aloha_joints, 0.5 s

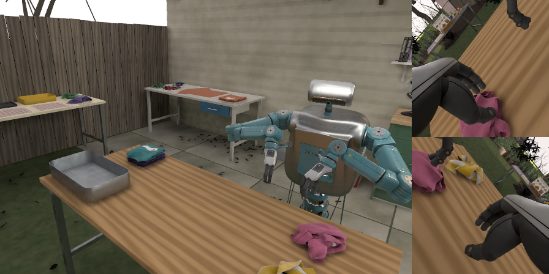R joints 83 42 -69 129 49 -88 63, 477 -107 963, 5 1 -100, 95 30 5, 41, tips 15 19 124, 21 75 125, 4 75 125. L joints 76 34 -61 128 45 -94 59, 478 83 963, 5 -2 -100, -95 32 -5, 41, tips 15 -19 124, 21 -75 125, 4 -75 125. Torso joints 245. Base. Camera 1538 379 1576, -72 -60 -34, -65 76 2
[1.323, 0.600, -1.069, 2.226, 0.786, -1.645, 1.023, 0.43, 0.015, -0.019, 0.124, 0.021, -0.075, 0.125, 0.004, -0.075, 0.125, 1.446, 0.728, -1.196, 2.260, 0.863, -1.539, 1.096, 0.43, 0.015, 0.019, 0.124, 0.021, 0.075, 0.125, 0.004, 0.075, 0.125, 0.245, 0.000, 0.000, 0.000]

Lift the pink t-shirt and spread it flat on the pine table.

[1.324, 0.597, -1.070, 2.225, 0.786, -1.647, 1.024, 0.42, 0.016, -0.019, 0.124, 0.021, -0.075, 0.125, 0.004, -0.074, 0.125, 1.445, 0.730, -1.195, 2.261, 0.863, -1.537, 1.096, 0.43, 0.015, 0.019, 0.124, 0.021, 0.074, 0.125, 0.004, 0.074, 0.125, 0.246, 0.005, 0.081, -0.005]
